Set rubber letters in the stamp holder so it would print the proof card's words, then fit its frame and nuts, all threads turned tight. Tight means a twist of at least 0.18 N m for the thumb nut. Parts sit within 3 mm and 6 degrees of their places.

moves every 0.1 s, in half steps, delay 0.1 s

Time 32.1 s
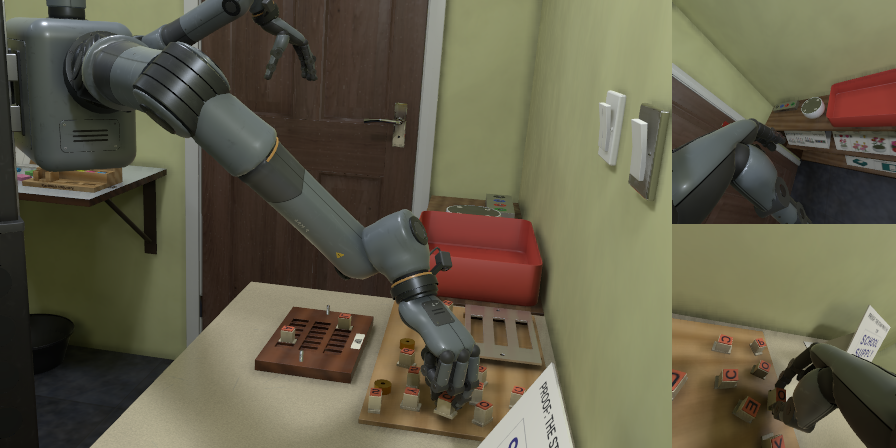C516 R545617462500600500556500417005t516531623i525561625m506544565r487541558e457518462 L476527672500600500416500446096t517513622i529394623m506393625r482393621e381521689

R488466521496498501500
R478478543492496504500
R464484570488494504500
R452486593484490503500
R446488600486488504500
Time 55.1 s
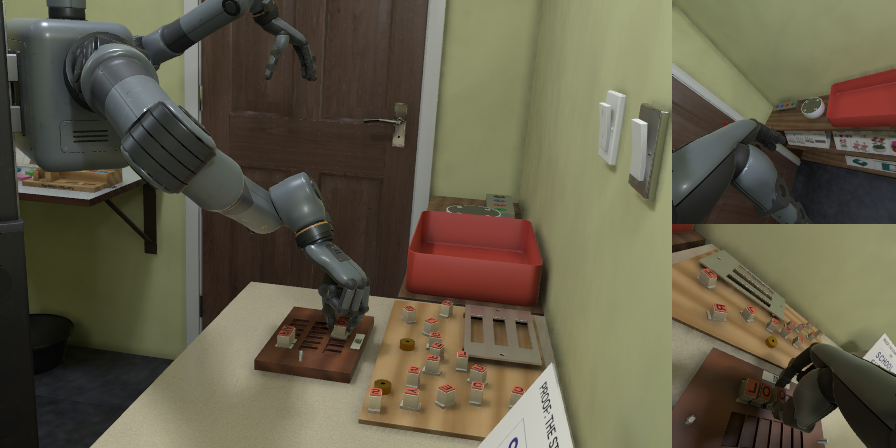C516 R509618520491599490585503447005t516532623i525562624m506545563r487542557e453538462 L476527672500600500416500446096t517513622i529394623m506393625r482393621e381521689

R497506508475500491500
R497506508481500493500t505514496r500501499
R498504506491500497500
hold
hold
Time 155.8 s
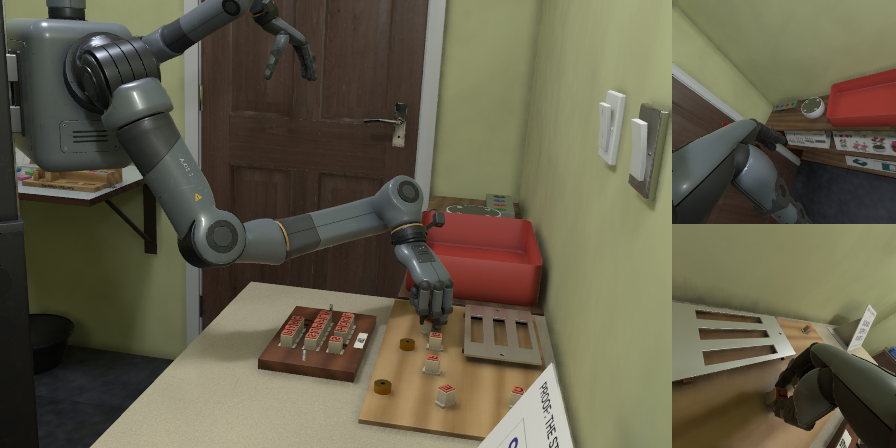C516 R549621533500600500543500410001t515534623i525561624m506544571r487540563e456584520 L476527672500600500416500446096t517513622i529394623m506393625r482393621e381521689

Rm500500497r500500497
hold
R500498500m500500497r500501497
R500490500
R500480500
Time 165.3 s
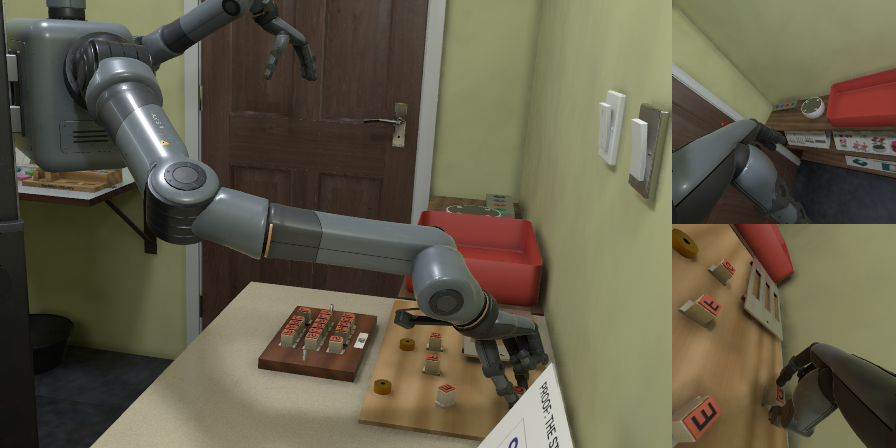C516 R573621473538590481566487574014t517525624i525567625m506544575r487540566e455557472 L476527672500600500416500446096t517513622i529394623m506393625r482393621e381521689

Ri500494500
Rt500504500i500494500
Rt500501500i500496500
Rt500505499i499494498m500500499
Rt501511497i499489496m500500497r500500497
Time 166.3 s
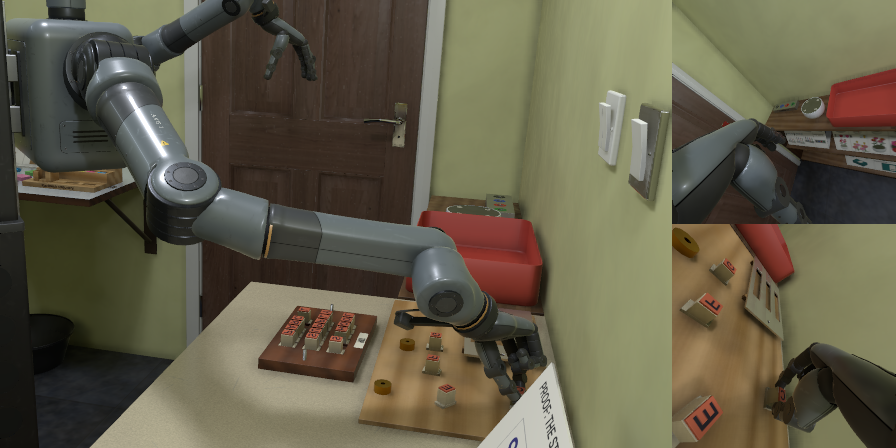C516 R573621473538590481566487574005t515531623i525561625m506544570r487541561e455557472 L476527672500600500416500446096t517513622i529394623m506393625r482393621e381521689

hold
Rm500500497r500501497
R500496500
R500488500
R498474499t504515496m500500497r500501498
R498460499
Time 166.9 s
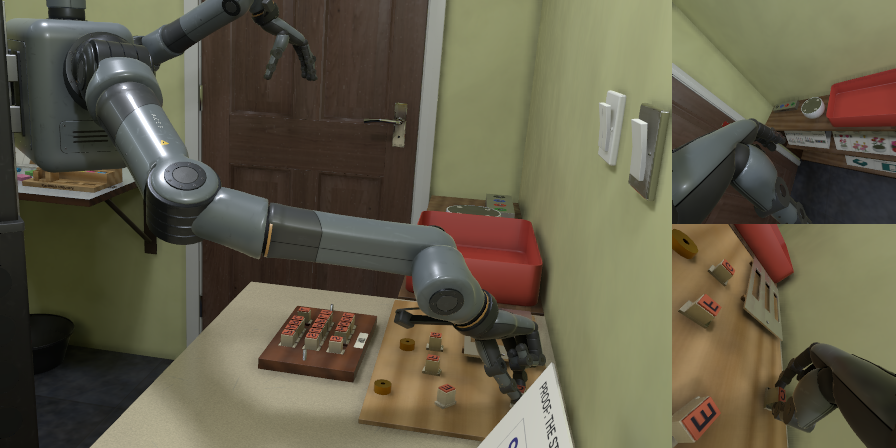C516 R573619473538590481566487574005t515531623i525561625m506544566r487542558e455556471 L476527672500600500416500446096t517513622i529394623m506393625r482393621e381521689

R490460505499508502500
R472474518501518504500
R453486532502528507500
R438490544501536509500
R431488550500544506500
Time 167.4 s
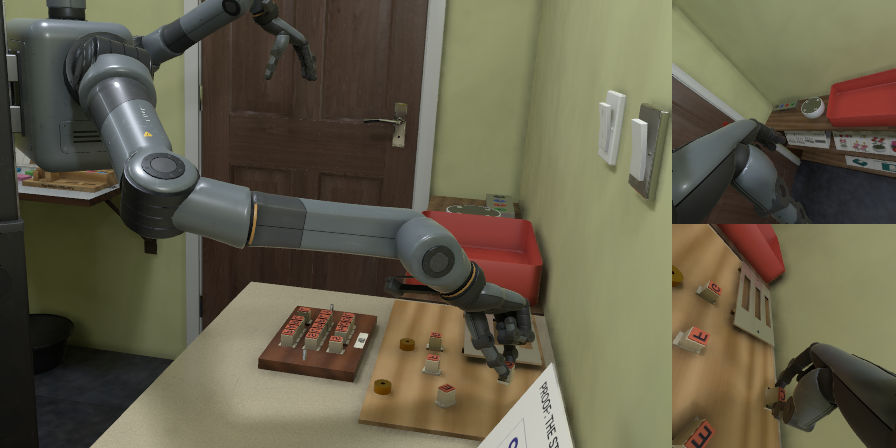C516 R565612478531592476578490562005t516531623i525561625m506544563r486542556e444555464 L476527672499600500416499446096t517513622i529394623m506393625r482393621e381521689

R422490551498550506500
R412492558498558506500
R403494563497562503500
R401496564495564502500t505516495m500501500r500501500
R401498564494564500500
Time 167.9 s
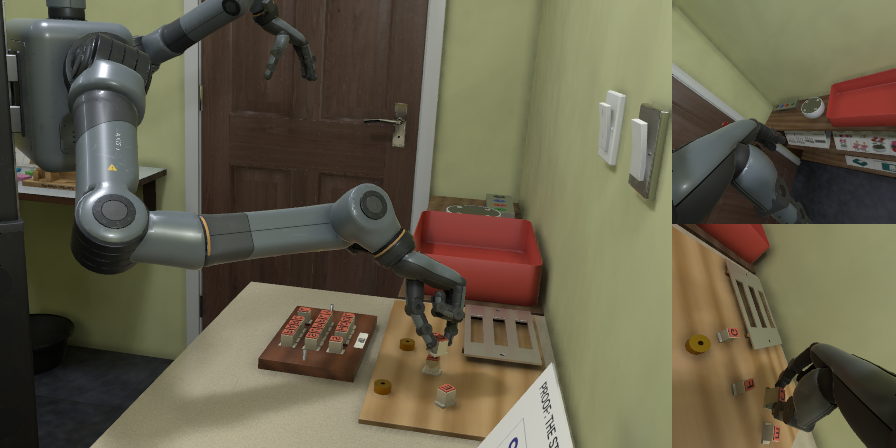C516 R540609493511592463598495517005t516531623i525561625m506544563r486542556e428573473 L476527672499600500416500446096t517513622i529394623m506393625r482393621e381521689

R401500564494562498500
R404506561495560496500
R407510558494558494500
R425512550496546492500
R447512536498532495500
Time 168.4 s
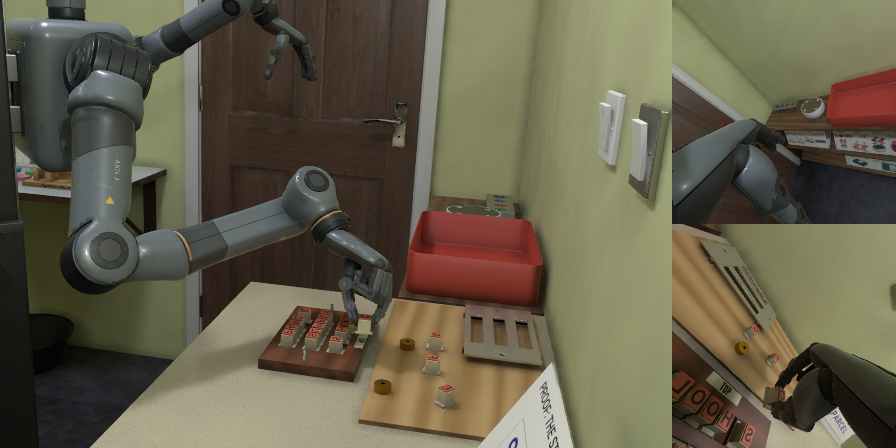C516 R514609508494591458592488462005t517531623i525561625m506545563r486543556e421585488 L476527672500600500416500446096t517513622i529394623m506393625r482393621e381521689

R472510520498518499500
R489506507499508502500
hold
R500502500
hold
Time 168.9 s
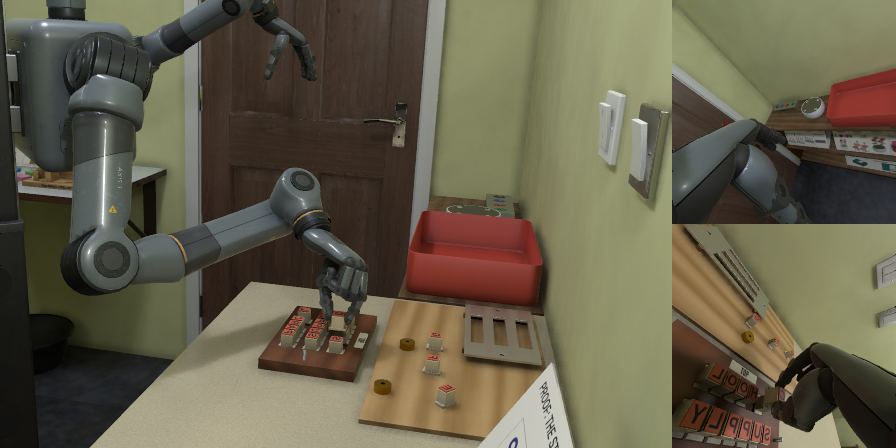C516 R508611512491590458586486452005t517531623i525561625m506545563r486543556e421586491 L476527672500600500416500446096t517513622i529394623m506393625r482393621e381521689

hold
R503514497515500505500
R505528493526500511500
R502528494518500509500
R501524498
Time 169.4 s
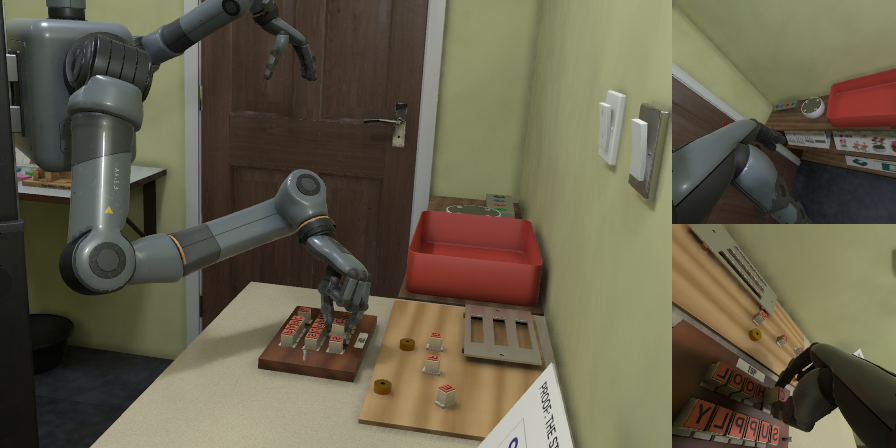C516 R509615511486594470587497450005t517531623i525561625m506545563r486543556e419587493 L476527672500600500416500446096t517513622i529394623m506393625r482393621e381521689

R500518500
R502510501
R503504499498500499500
R503502497494500498500
R502504501485500495500e507496492
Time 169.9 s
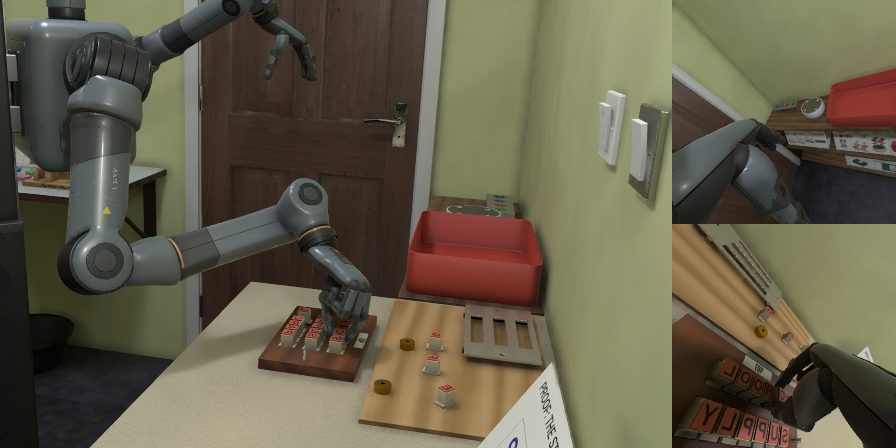C516 R509618511486594468587496450005t517531623i525561625m506545563r486543556e418587493 L476527672500600500416500446096t517513622i529394623m506393625r482393621e381521689

R497504508480500491500
R497506508486500493500
R499506504492500497500
R499502502496500499500
hold
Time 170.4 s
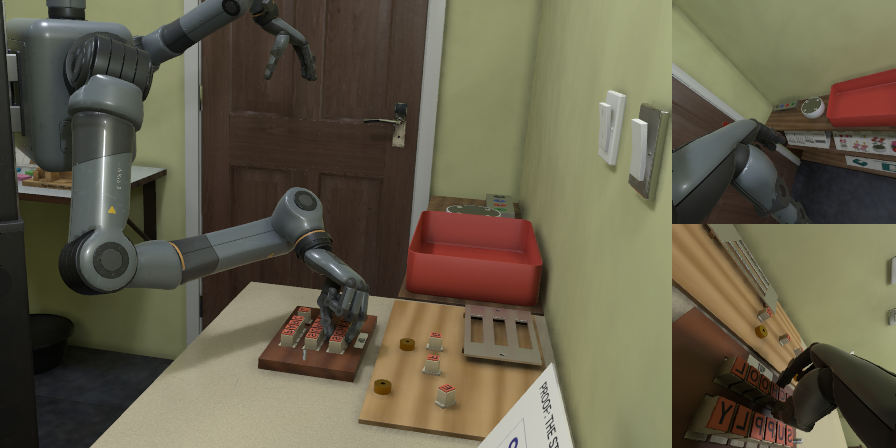C516 R509619512491590458586486452005t517531623i525561625m506545563r486543556e420587492 L476527672500600500416500446096t517513622i529394623m506393625r482393621e381521689

hold
Rt502508498i499492498
Rt500499500i500499500
Ri500501500
Rt500498500i500501500
Rt500498500i500502500
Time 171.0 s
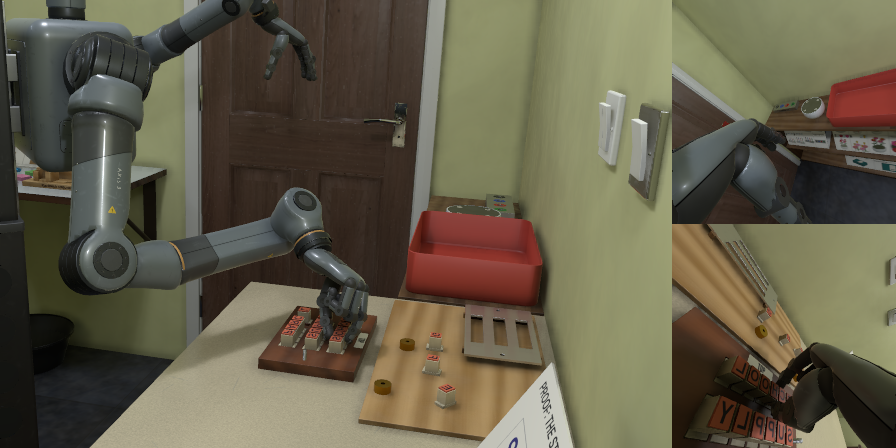C516 R509619512491590458586486452008t516529623i525563625m506545563r486543556e420587492 L476527672500600500416500446096t517513622i529394623m506393625r482393621e381521689

Rt500498500i500502500
hold
hold
Rt501498500
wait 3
Rt500498500
hold
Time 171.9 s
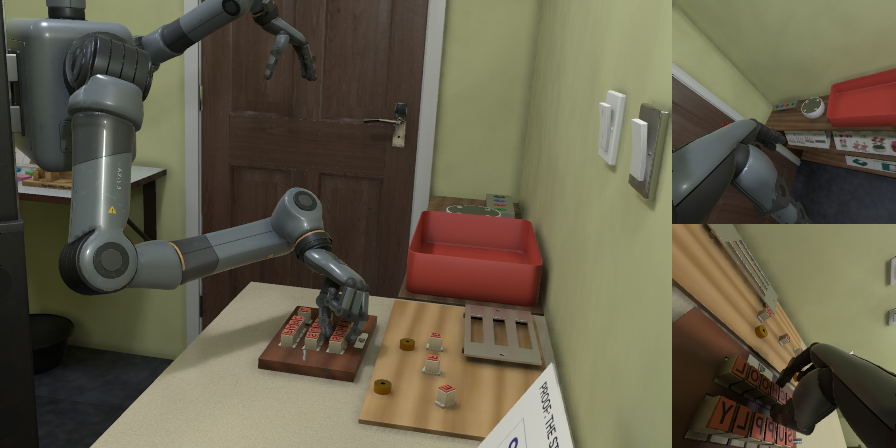C516 R509619512491590458586486452011t517528623i525565625m506545563r486543556e420587492 L476527672500600500416500446096t517513622i529394623m506393625r482393621e381521689

R498496499
R498486499t500497500
R500478500
R500470500t500500501m500500501
R507472492502496501500i500501500m500499505r500498504
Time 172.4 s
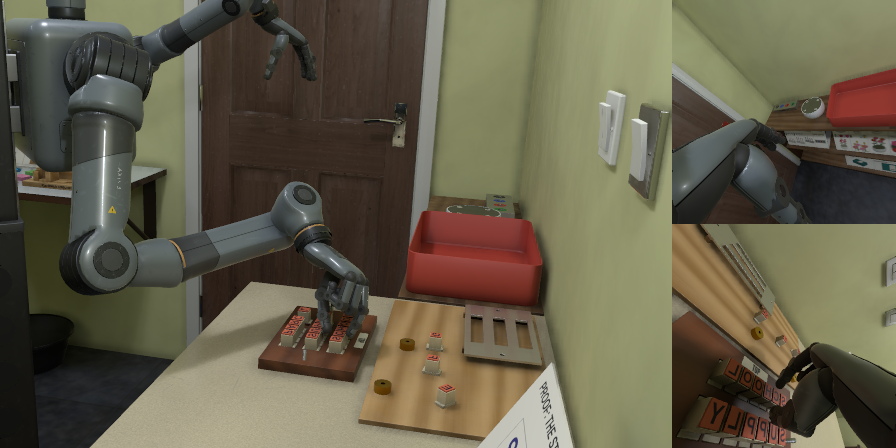C516 R509615512491590458586486452013t517525623i525565625m506545564r486543556e420587492 L476527672500600500416500446096t517513622i529394623m506393625r482393621e381521689

R519478477504486499500t500501500m500498507r500499505
R537484456506474500500t500498500i500503500m500499507r500499505
R555486435509462499500t500498500i500503500m500500506r500499506e489462435
R565488423511452500500e488450426
R569490420513450500500m500500503r500499504e491448431
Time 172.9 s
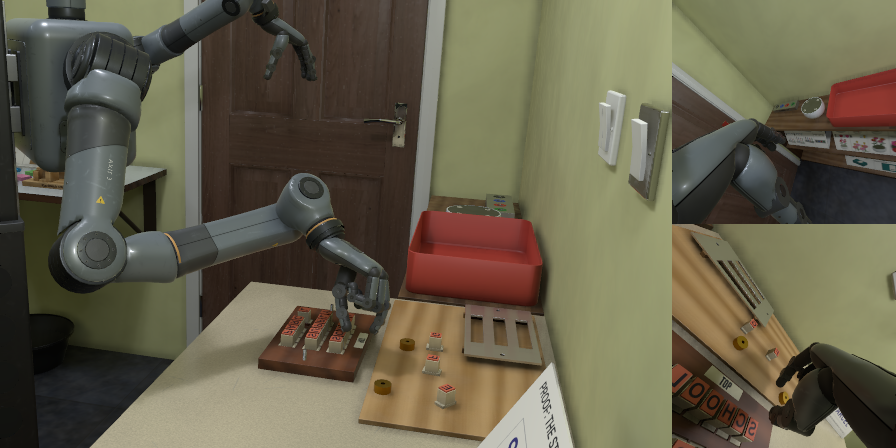C516 R521611499501593463597489477015t517524624i525568625m506544573r487541564e419579479 L476527672500600500416500446096t517513622i529394623m506393625r482393621e381521689

R570494421515450501500e501446439
R571498419512450502500m500500501e513442441
R569500420511452504500r500500501e526436444
R565504423511454504500e540430448
R558506433510460501500
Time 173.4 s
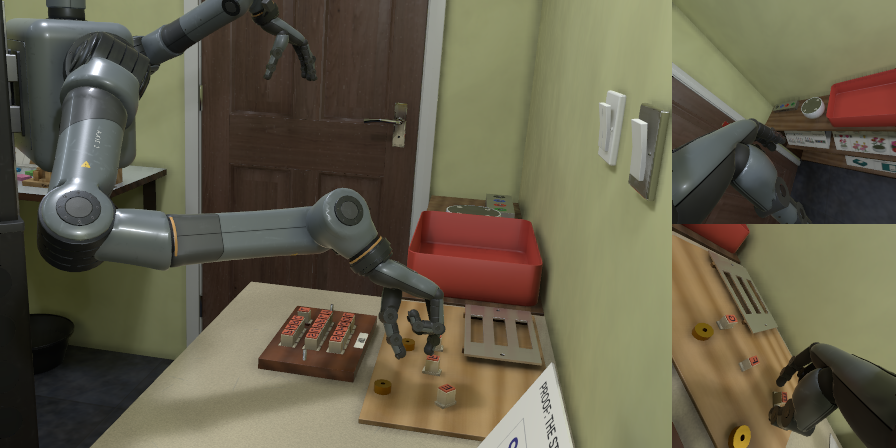C516 R540611478511597477598494521015t517524624i525569625m506543575r487540567e424562463 L476526672500600500416500446096t517513622i529394623m506393625r482393621e381521689

R542506453508472501500
R523506472504484501500
R508502488
hold
hold
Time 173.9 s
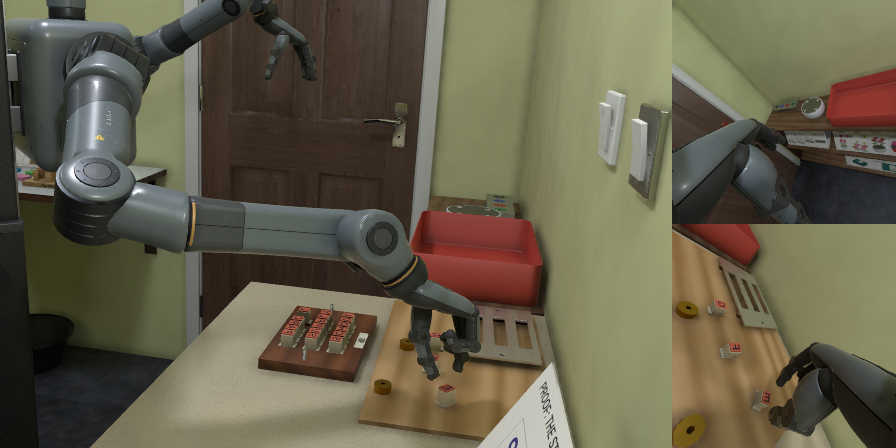C516 R546612472513597482594493534015t517524624i525569625m506543575r487540567e430555460 L476527672500600500416500446096t517513622i529394623m506393625r482393621e381521689

R500500500
R502508501
R506522502
R508530503
R504532501501502498500
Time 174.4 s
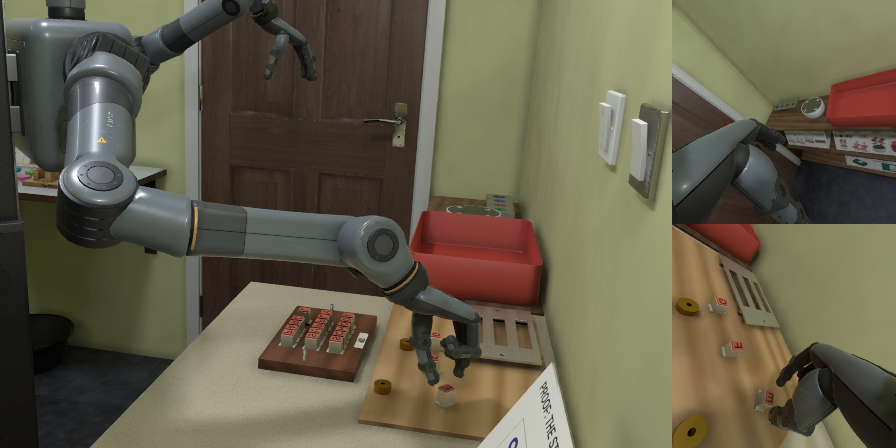C516 R547616472513597482594493534015t517524624i525569625m506543575r487540567e431557461 L476527672500600500416500446096t517513622i529394623m506393625r482393621e381521689

R500530500
R500518500500500500500
R500508500
R498504499
hold
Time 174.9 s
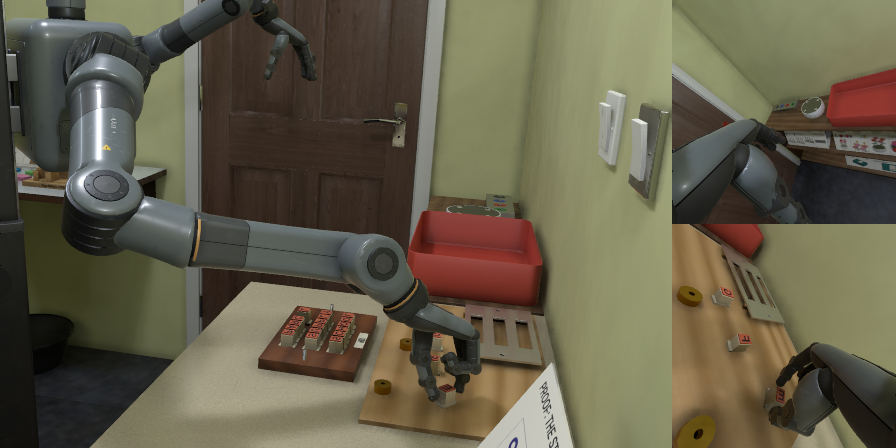C516 R547621472514597482594493534015t517524624i525569625m506543575r487540567e432559463 L476527672500600500416500446096t517513622i529394623m506393625r482393621e381521689

hold
Rt500506500i499494500
hold
Rt500506500i499494500
Rt500505500i499493500
Rt500501499i500498499
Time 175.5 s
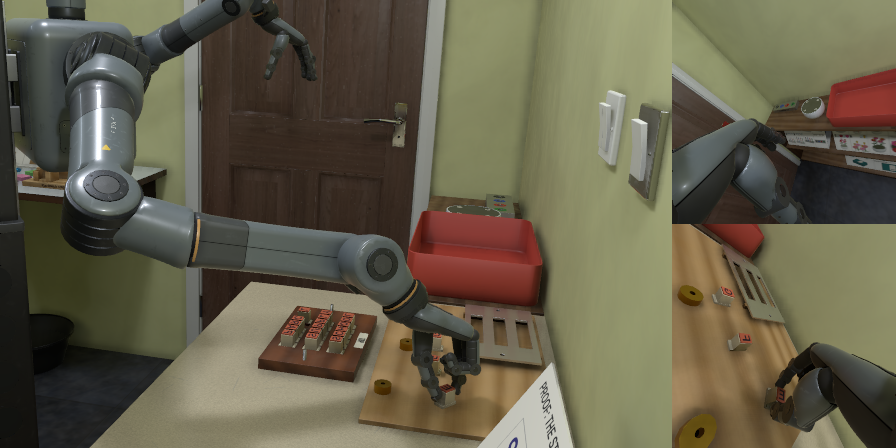C516 R547621472514597482594493533007t516530624i525563626m506543575r487540567e431559463 L476527672500600500416500446096t517513622i529394623m506393625r482393621e381521689

Rt501506498i499493497m500500499r500500499
Rt502513496i499488495m500500497r500500497
Rt502517495i499485494
Rm500500497r500500497
Rt503515496m500500497r500500497
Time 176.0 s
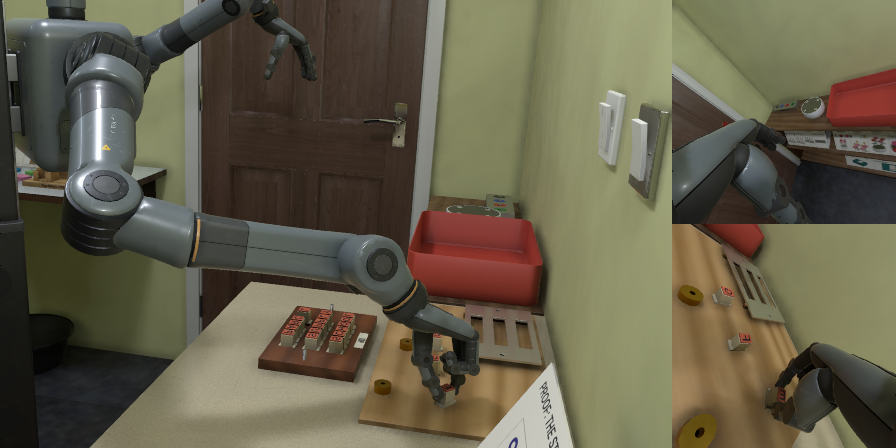C516 R547621472514597482594493533004t515531623i525561624m506544572r487540564e431559463 L476527672500600500416500446096t517513622i529394623m506393625r482393621e381521689

Rm500500497r500500497
Rm500500497r500500497
hold
Rm500500497r500500497
R500494500
R500486500m500500497r500501498
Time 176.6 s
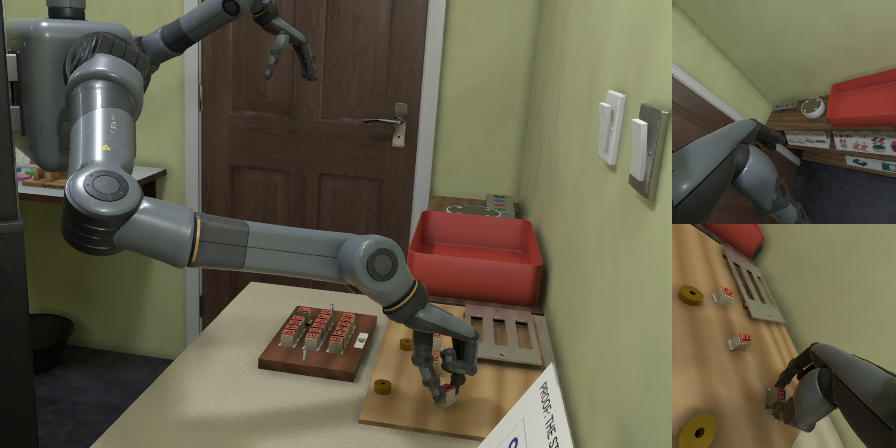C516 R547621472514597482594493533004t515531623i525561624m506544567r487541559e431559463 L476527672500600500416500446096t517513622i529394623m506393625r482393621e381521689

R500474500
R500462500
R493462508501504503500t505515496m500501499r500501499
R479474522504510506500
R464484540506518508500
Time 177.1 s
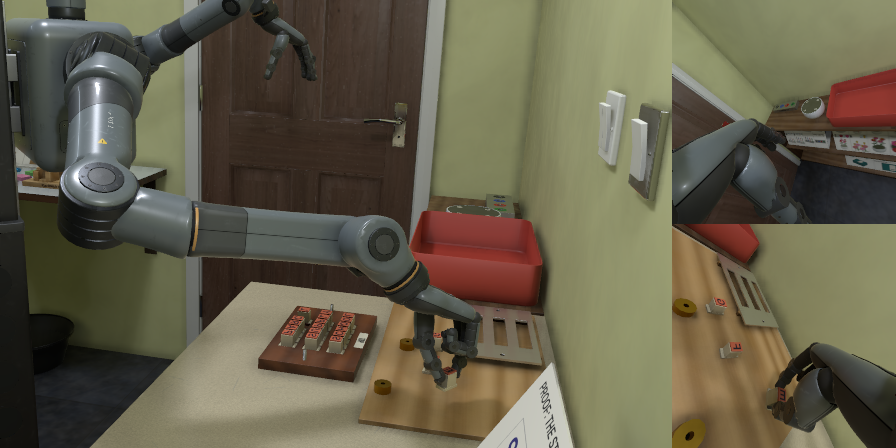C516 R546613473512598483595494531005t516531623i525561624m506544564r487542557e430557461 L476527672500600500416500446096t517513622i529394623m506393625r482393621e381521689

R447488560507528511500
R436488573506534513500
R430490577504536512500
R428492578501534509500
R428496578500534506500
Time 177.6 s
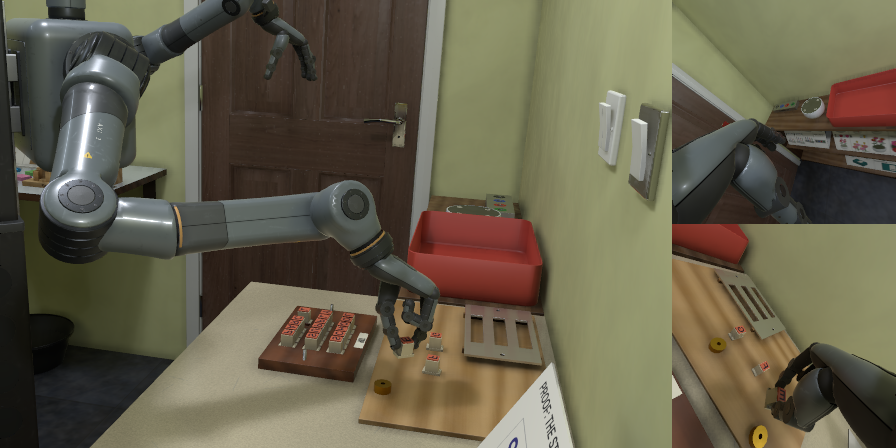C516 R529609491498599486600502503005t516531623i525561624m506545564r487542557e421565465 L476527672500600500416500446096t517513622i529394623m506393625r482393621e381521689

R427498580498534506500
R429500581495532502500e493528525
R428502583494532500500e499528527
R424504583492532497500
R424504583491530495500
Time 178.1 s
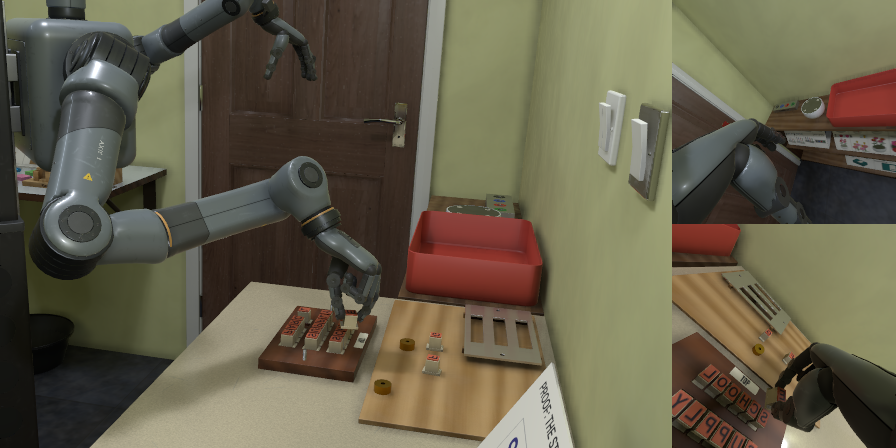C516 R509609513492598484596503472005t516531623i525561624m506545564r487542557e418574473 L476527672500600500416500446096t517513622i529394623m506393625r482393621e381521689

R426506582490528492500
R439510572490524492500
R457512550494518494500e509524533
R475510529497510497500
R490506511
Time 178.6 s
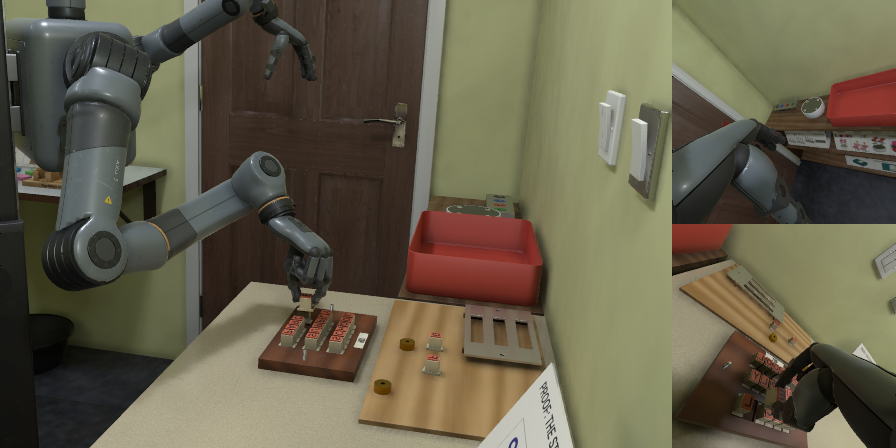C516 R493611530496598479587493451005t516531623i525561624m506545564r487542557e419581483 L476527672500600500416500446096t517513622i529394623m506393625r482393621e381521689

hold
hold
hold
R501516496514504507500
R503530492525508513500
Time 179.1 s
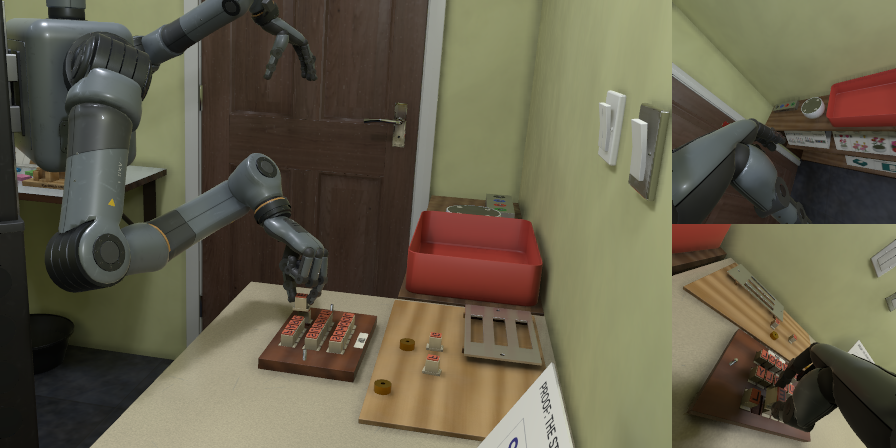C516 R492612531493598482586497450005t516531623i525561624m506545564r487542557e418582483 L476527672500600500416500446096t517513622i529394623m506393625r482393621e381521689

R501530492520506509500
R499524497
R500518500
R500510500498500499500
R503504499496500501500
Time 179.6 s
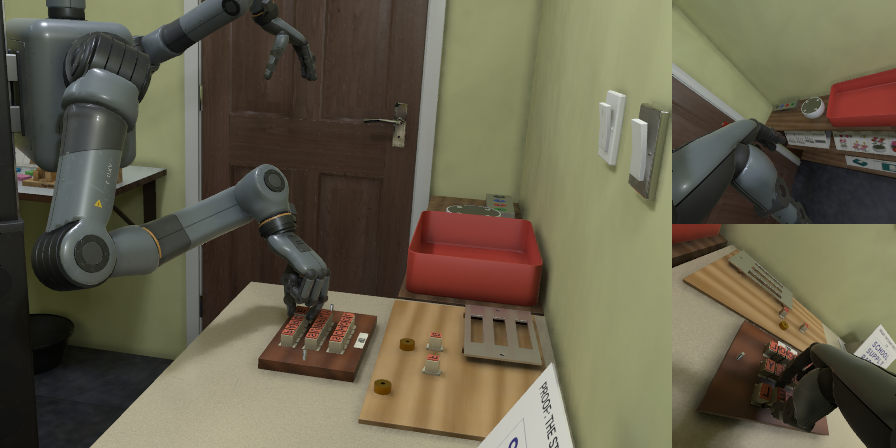C516 R492618530489599491585505447005t516531623i525561624m506545564r487542557e414582484 L476527672500600500416500446096t517513622i529394623m506393625r482393621e381521689

R503502497494500500500
R500504500487500495500
R498504506480500491500
R498506506484500492500
R499506504491500495500
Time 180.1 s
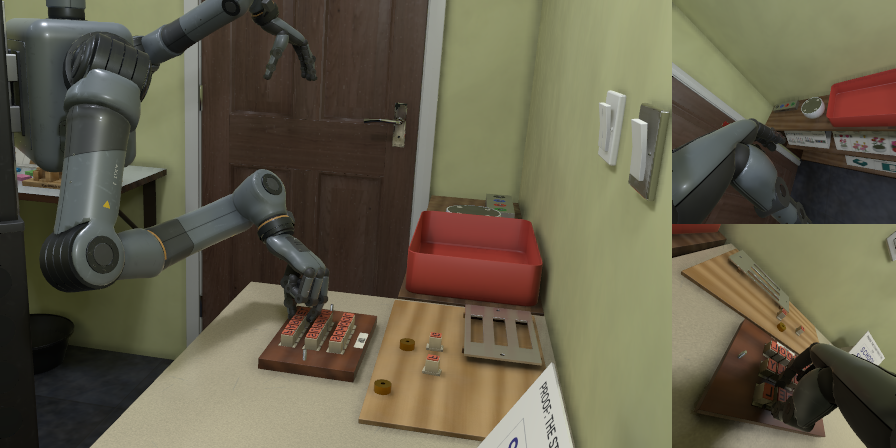C516 R492619530493598479585495447005t516531623i525561624m506545564r487542557e417583485 L476527672500600500416500446096t517513622i529394623m506393625r482393621e381521689

R499504502
hold
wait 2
Rt502508498i499493498
Rt501500500i500499500
Rt500499500i500501500
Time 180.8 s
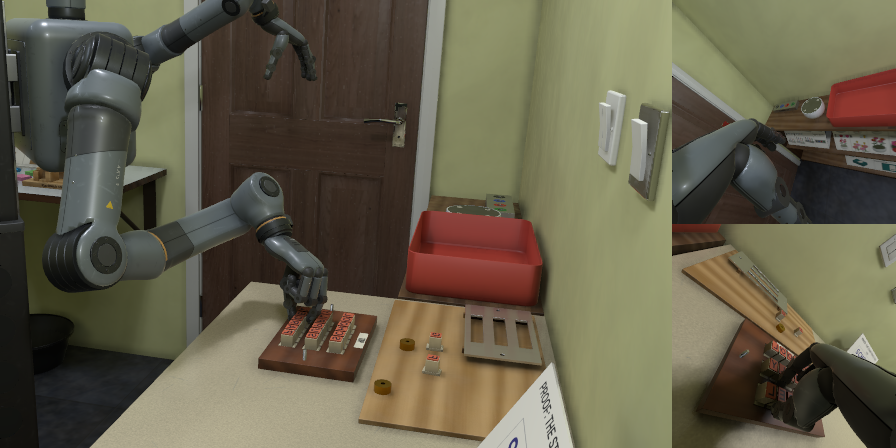C516 R492620531494597478585493447006t516531623i525561625m506545564r487542557e418583485 L476527672500600500416500446096t517513622i529394623m506393625r482393621e381521689

Rt500498500i500501500
Rt500498500i500502500
Rt500498500i500503500
Ri500504500
hold
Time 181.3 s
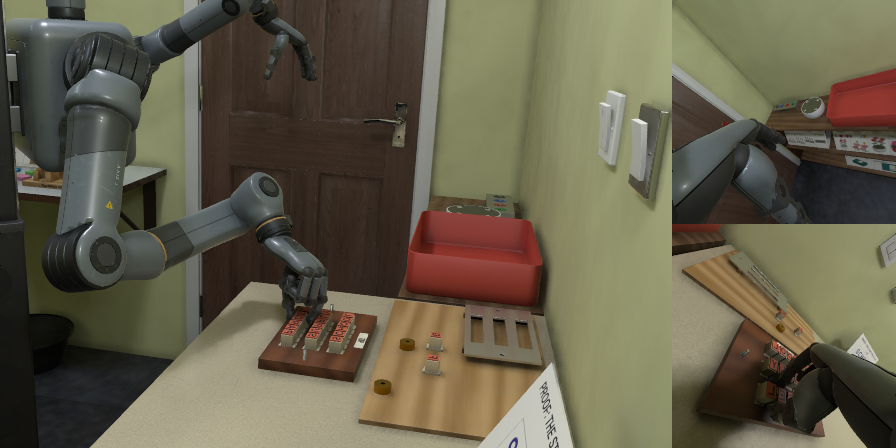C516 R492620531494597478585493447010t516527624i525562624m506545564r487542557e417583485 L476527672500600500416500446096t517513622i529394623m506393625r482393621e381521689

Ri500504500
Ri500505501
hold
hold
Ri500505501
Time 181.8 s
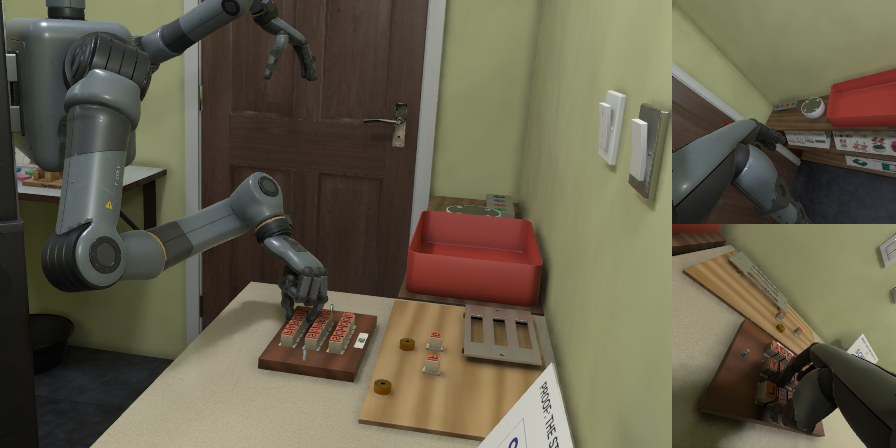C516 R492620531495597478585493448011t516527624i525564624m506545564r487542557e417583485 L476526672500600500416500446096t517513622i529394623m506393625r482393621e381521689

hold
R503498499
R501488498i500505501
R501478498e511498498
R500470500i500499500m500500502r500499502
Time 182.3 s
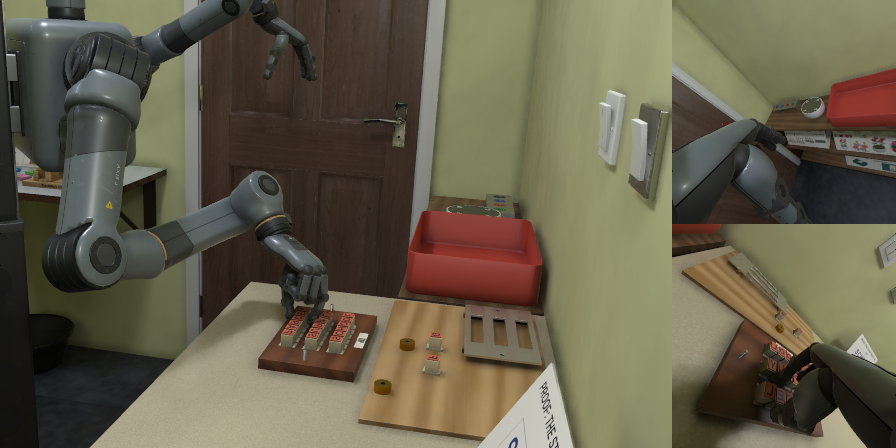C516 R492618531494597478585493448013t516527624i525568625m506545564r487542557e418583484 L476527672500600500416500446096t517513622i529394623m506393625r482393621e381521689

R502468501t501499500m500499505r500499505
R500474500i500498500m500500506r500498506
R500484500t501500500m500500506r500499506
Rm500500506r500499505
R500498500
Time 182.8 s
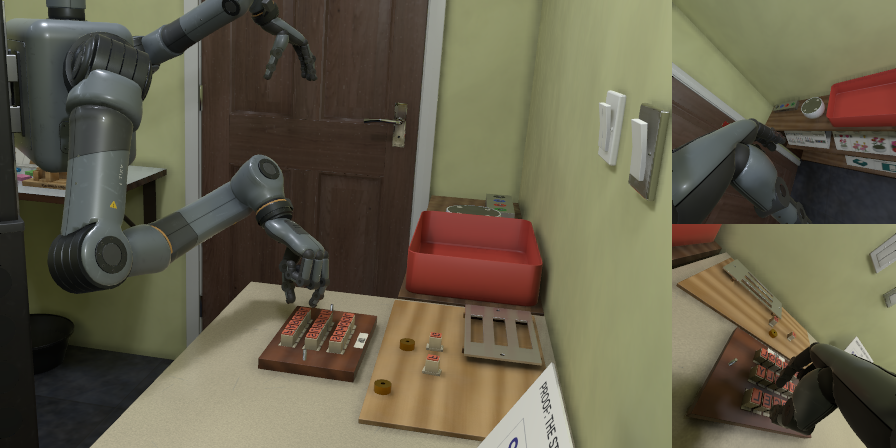C516 R492611531494597478585493447013t517526624i525566625m506544571r487540564e420583485 L476527672500600500416500446096t517513622i529394623m506393625r482393621e381521689

Rm500500503r500500502
hold
Rt500499500i500502500
Rt500491502i501511502
Rt500477502i503525502
Rt500467499i503533499
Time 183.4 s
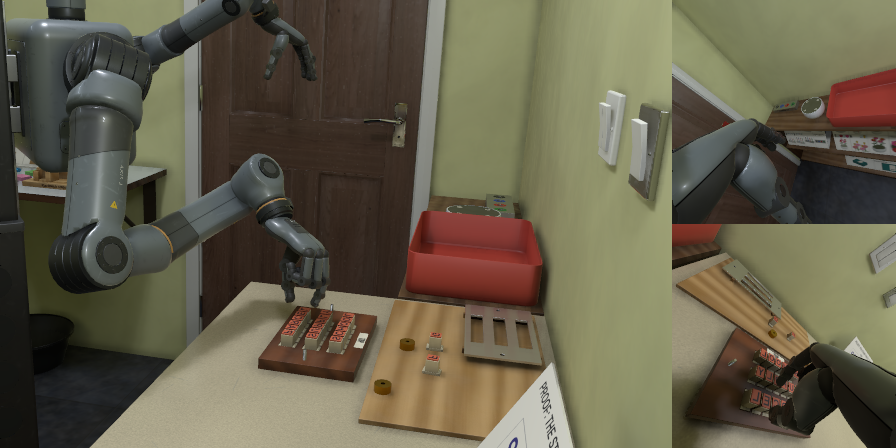C516 R492611531494597478585493448027t517517626i526578627m506544575r487540566e420583485 L476527672500600500416500446096t517513622i529394623m506393625r482393621e381521689

Rt500470496i502527496
hold
hold
hold
hold
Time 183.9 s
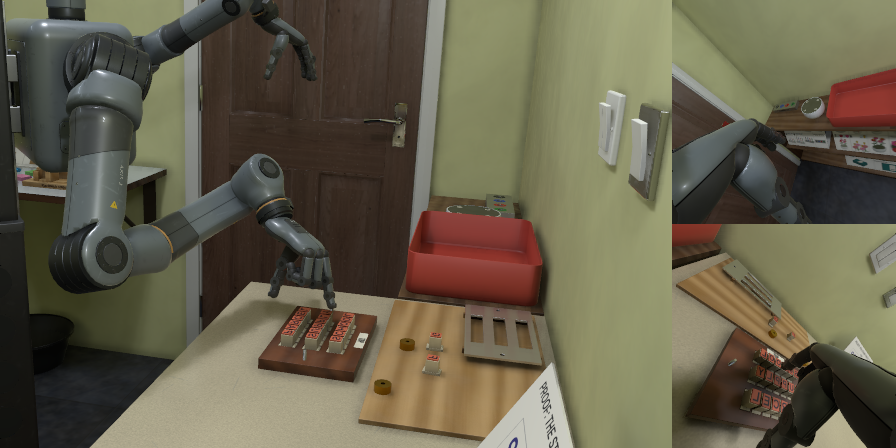C516 R492611531494597478585493448069t517487622i529602625m506544575r487540566e420583485 L476527672500600500416500446096t517513622i529394623m506393625r482393621e381521689

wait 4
R520494498502500501500
R546486497504498501500t500510502i500499500
R575486497504496499500t500515502i499494500
R599492497507494498500t500517497i499490500e560500515
R609496498509494499500t500514492i499492499e565496515
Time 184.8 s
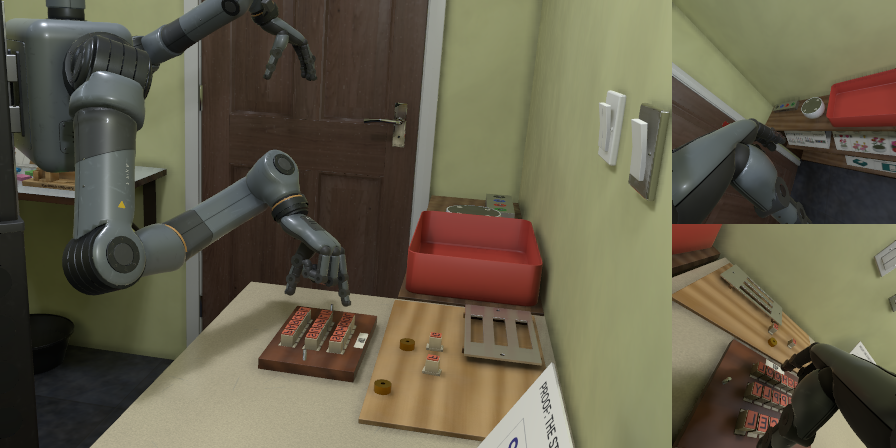C516 R505609530494598480586495449055t517498623i528596626m506544575r487540566e429584488 L476526672500600500416500446096t517513622i529394623m506393625r482393621e381521689

R609498498509494499500t501513486i500492494e564494516
R608500496507494498500t500511488i499490488
R608504496510492497500t500510492i499489485
R608506496510492497500t500510497i499490489
R610508496507494498500t500506499i499490495
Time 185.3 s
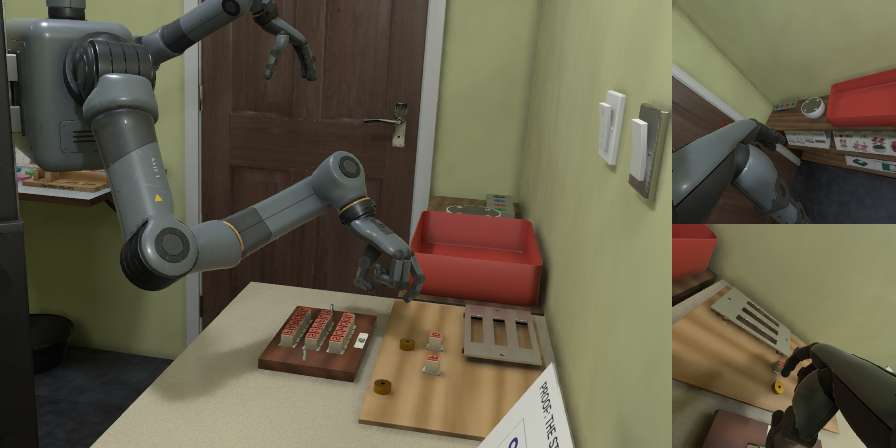C516 R535610530495599488589499454026t517518608i527578612m506544575r487540566e447581494 L476527672500600500416500446096t517513622i529394623m506393625r482393621e381521689

R610512496509494499500t500504500i499490499
R608514496510494497500i499495500
R608514496508494496500i499495500e565470527
R608518496508494496500i500496500e567464532
R603522496509492499500t500502500
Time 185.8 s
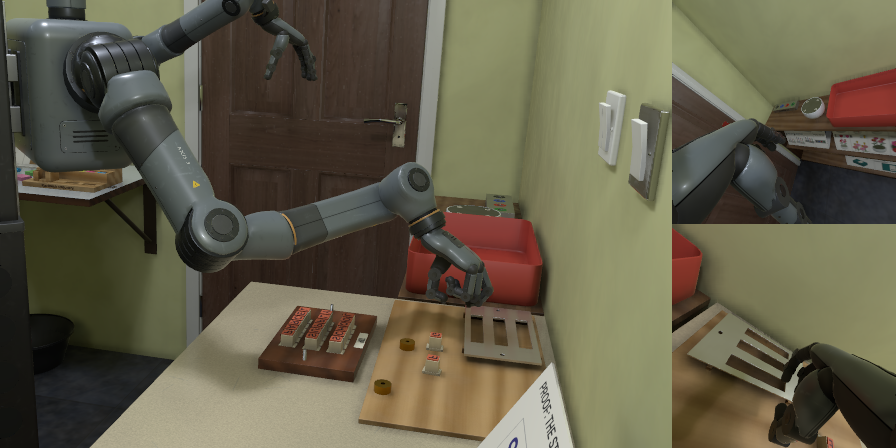C516 R565614530496600495591502459015t517524608i526567609m506544575r487540566e465574503 L476527672500600500416500446096t517513622i529394623m506393625r482393621e381521689

R596524498509494499500t500503500
R573522496505496498500t500500499i500498499
R549520498503496497500t501503498i500496498m500500498r500500499
R524512498t500500499i500500499m500499500r500500501
Rt500503499i500498499m500500499r500500499
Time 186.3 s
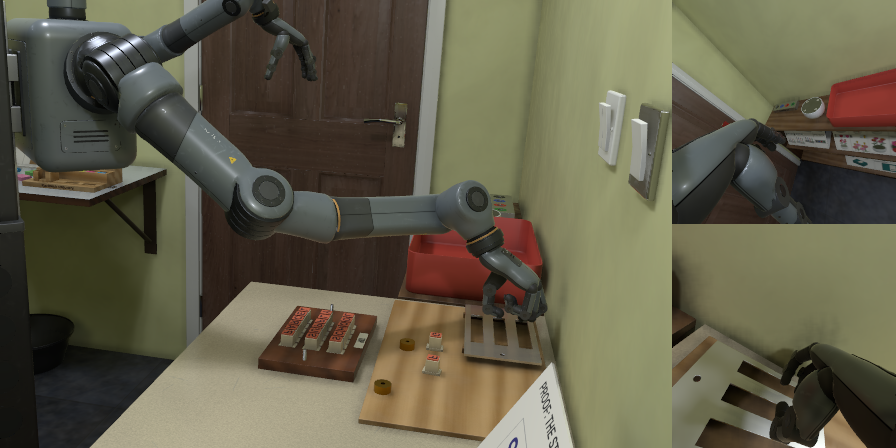C516 R585619529496600501593504464010t518527607i525563608m506544574r487540566e477566514 L476527672500600500416500446096t517513622i529394623m506393625r482393621e381521689

R498502499t499501501i500502501m500500501r500500501
Rt500501501i500502501
hold
hold
R499502502
